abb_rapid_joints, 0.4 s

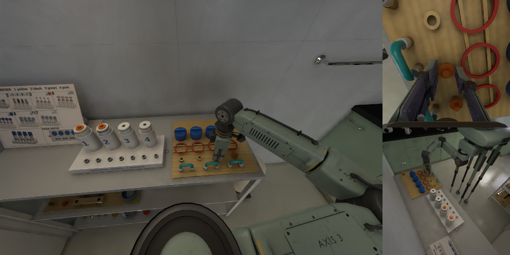R joints 91 96 -83 129 99 -92 -36, 558 -158 45, 0 0 -100, 97 -26 0, 30. Torso joints 616. Base. Head -5 45. Camera 237 -7 548, 71 -6 -71, -9 -100 0
MoveAbsJ [90.9,95.7,-82.9,129.4,98.8,-91.6,-35.9], vmax, fine, tool0;
g_MoveTo 30.3;
Set_torso [615.7];
Set_base [0.0,0.0,0.0];
Set_head [-5.0,44.9];

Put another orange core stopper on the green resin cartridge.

g_MoveTo 0.3;
Set_base [0.0,-0.1,0.0];
